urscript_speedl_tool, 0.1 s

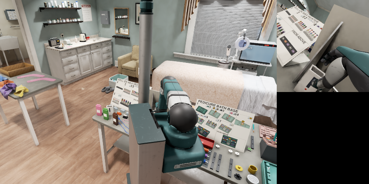R 172 842 1245, -7 88 46, 12 -45 88, 59, tips 15 11 124, 21 84 126, 4 84 125. Base. Camera 958, 1 46 89, 100 -1 0

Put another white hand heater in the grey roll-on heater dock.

speedl(in_tool([-0.012, -0.010, 0.093, 0.00, 0.00, 0.00]), a=5)
rq_move(109)
set_thumb([0.000, 0.000, 0.000])
set_index([0.000, -0.019, 0.000])
set_middle([0.000, -0.013, 0.000])
set_base([0.000, 0.000, 0.00])
